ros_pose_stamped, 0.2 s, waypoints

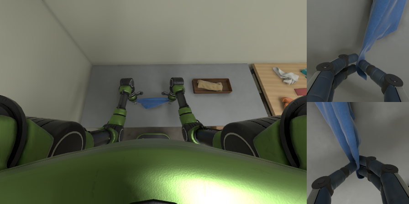R 464 -145 907, 20 0 -98, 96 -18 20, 0, tips 0 -10 145, 12 6 147, -12 7 147. L 460 159 907, 21 1 -98, -94 -27 -20, 0, tips 0 10 146, 12 -8 147, -12 -8 147. Base. Head 0 69. Camera 90 0 1802, 36 0 -93, 0 -100 0
right_pose: {position: {x: 0.4635, y: -0.1452, z: 0.9065}, orientation: {x: 0.766, y: 0.635, z: 0.078, w: 0.066}}
right_gripper: {position: 0.0000}
right_thumb: {thumb_x: 0.0000, thumb_y: -0.0101, thumb_z: 0.1453}
right_index: {index_x: 0.0115, index_y: 0.0059, index_z: 0.1473}
right_middle: {middle_x: -0.0115, middle_y: 0.0066, middle_z: 0.1473}
left_pose: {position: {x: 0.4603, y: 0.1590, z: 0.9069}, orientation: {x: -0.792, y: 0.601, z: -0.082, w: 0.065}}
left_gripper: {position: 0.0004}
left_thumb: {thumb_x: 0.0000, thumb_y: 0.0097, thumb_z: 0.1459}
left_index: {index_x: 0.0115, index_y: -0.0077, index_z: 0.1474}
left_middle: {middle_x: -0.0115, middle_y: -0.0079, middle_z: 0.1474}
base: {forward: 0.0000, left: 0.0000, turn_left: 0.000}
head: {pan: 0.000, tilt: 1.200}

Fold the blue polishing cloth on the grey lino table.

right_pose: {position: {x: 0.4634, y: -0.1468, z: 0.9108}, orientation: {x: 0.767, y: 0.632, z: 0.083, w: 0.071}}
right_thumb: {thumb_x: 0.0000, thumb_y: -0.0009, thumb_z: 0.1417}
right_index: {index_x: 0.0115, index_y: -0.0022, index_z: 0.1435}
right_middle: {middle_x: -0.0115, middle_y: -0.0015, middle_z: 0.1433}
left_pose: {position: {x: 0.4602, y: 0.1610, z: 0.9112}, orientation: {x: -0.792, y: 0.601, z: -0.086, w: 0.071}}
left_gripper: {position: 0.0002}
left_thumb: {thumb_x: 0.0000, thumb_y: -0.0012, thumb_z: 0.1414}
left_index: {index_x: 0.0115, index_y: 0.0010, index_z: 0.1438}
left_middle: {middle_x: -0.0115, middle_y: 0.0009, middle_z: 0.1437}
base: {forward: 0.0001, left: 0.0000, turn_left: 0.000}
head: {pan: 0.002, tilt: 1.200}
